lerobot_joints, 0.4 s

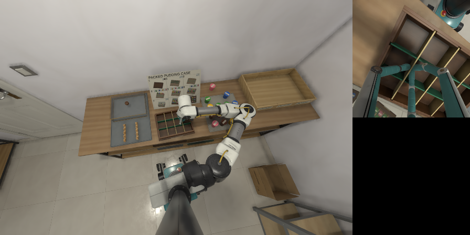R joints 78 59 -77 137 84 -94 -7, 437 -186 46, 0 3 -100, 9 100 3, 3, tips 0 -9 199, 5 5 200, -6 5 199. Torso joints 299. Base. Camera 99 -27 980, 38 -12 -92, -32 -95 0
{"j1.pos": 78.3, "j2.pos": 58.6, "j3.pos": -77.4, "j4.pos": 137.4, "j5.pos": 83.7, "j6.pos": -94.1, "j7.pos": -7.0, "grip.pos": 2, "thumb_x.pos": 0.0, "thumb_y.pos": -8.6, "thumb_z.pos": 199.4, "index_x.pos": 4.7, "index_y.pos": 5.1, "index_z.pos": 199.6, "middle_x.pos": -6.0, "middle_y.pos": 5.1, "middle_z.pos": 199.1, "t1.pos": 299.0, "forward.pos": 0.0, "left.pos": 0.0, "turn_left.pos": 0.0}

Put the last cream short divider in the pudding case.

{"j1.pos": 82.6, "j2.pos": 60.2, "j3.pos": -73.9, "j4.pos": 137.9, "j5.pos": 90.3, "j6.pos": -98.2, "j7.pos": -7.7, "grip.pos": 11, "thumb_x.pos": 0.0, "thumb_y.pos": -17.2, "thumb_z.pos": 198.8, "index_x.pos": 14.9, "index_y.pos": 9.5, "index_z.pos": 199.1, "middle_x.pos": -13.2, "middle_y.pos": 8.5, "middle_z.pos": 198.5, "t1.pos": 299.1, "forward.pos": 0.0, "left.pos": -0.1, "turn_left.pos": 0.0}
